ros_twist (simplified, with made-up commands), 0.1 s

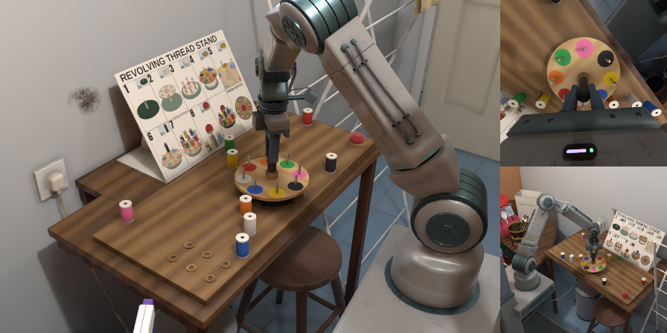R 494 -199 902, 0 0 -100, -71 70 0, 21. Camera -13 781 1580, 42 -73 -54, -87 -50 0

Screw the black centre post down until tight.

twist: {linear: {x: -0.004, y: 0.007, z: 0.000}, angular: {x: -0.02, y: 0.00, z: -0.73}}
gripper: {position: 0.015}
